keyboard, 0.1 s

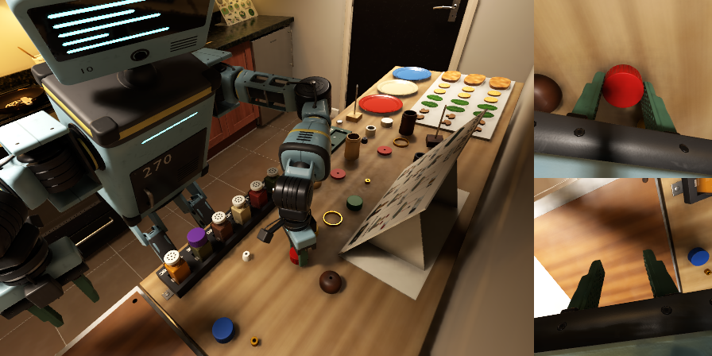R -375 441 235, 1 100 0, 74 -1 67, 48. L 16 620 439, 1 100 -1, -34 1 94, 44. Base. Camera 1479, -7 64 77, 99 10 0

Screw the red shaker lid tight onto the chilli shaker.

L> a1 r10 w1 q1 x9
